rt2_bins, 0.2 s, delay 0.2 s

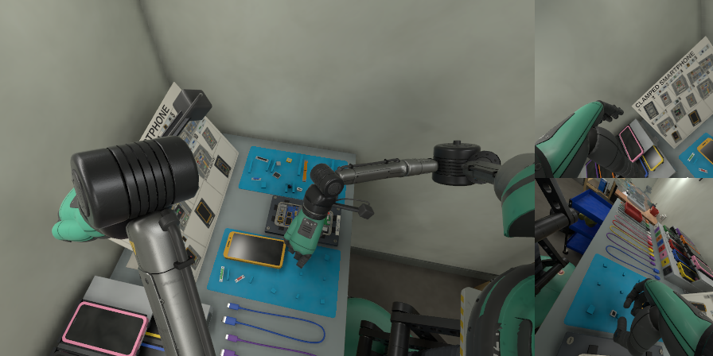R 380 -151 878, -1 -8 -100, 13 99 -8, 7, tips 18 31 107, 18 64 108, 6 43 74, -9 40 66, -21 39 60. L 603 40 1253, 0 0 -100, -100 0 0, 96, tips 15 12 123, 21 -106 124, 4 -106 125, -13 -107 122, -28 -104 102. Base. Camera 377 127 1617, 20 -51 -84, -94 -35 -1

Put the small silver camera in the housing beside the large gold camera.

0 128 128 128 128 128 128 236 128 128 128 128 128 128 128 128 128 128 128 128 128 128 128 128 128 128 128 128 128 0 128 128 128 128 128 128 128 128 128 128 128 128 128 128 128 128 128 128
